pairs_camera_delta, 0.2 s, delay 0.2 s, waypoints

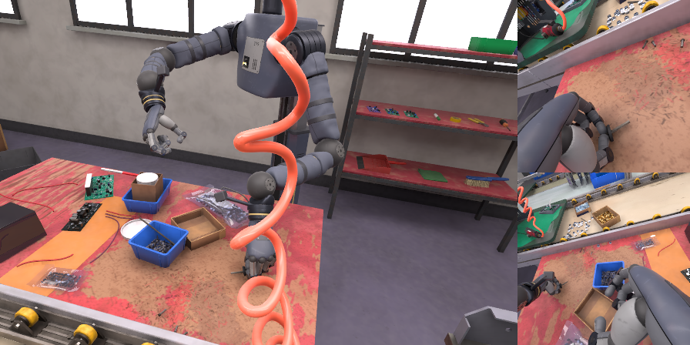R -226 -66 837, 68 71 15, -48 60 -65, 19, tips 17 23 106, 17 71 108, 6 44 74, -10 40 66, -21 39 60. L -25 253 752, -20 89 42, -21 -46 86, 0, tips 17 -37 106, 19 -51 108, 6 -45 64, -10 -42 58, -21 -41 52. Camera 1330, 8 -89 -45

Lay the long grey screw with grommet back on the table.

R: position x=+0 y=+0 z=+0 rotation rx=+0.0 ry=+0.1 rz=-0.3 grip=+1 thumb thumb_x=+0 thumb_y=+1 thumb_z=+0 index index_x=+0 index_y=-1 index_z=+0 middle middle_x=+0 middle_y=+0 middle_z=+0 little little_x=+0 little_y=+0 little_z=+0 | L: position x=+0 y=+0 z=+0 rotation rx=-0.1 ry=-0.1 rz=+0.1 grip=+7 thumb thumb_x=+0 thumb_y=+6 thumb_z=+1 index index_x=-1 index_y=-10 index_z=+0 middle middle_x=+0 middle_y=+0 middle_z=+4 ring ring_x=+0 ring_y=+1 ring_z=+3 little little_x=+0 little_y=+1 little_z=+3
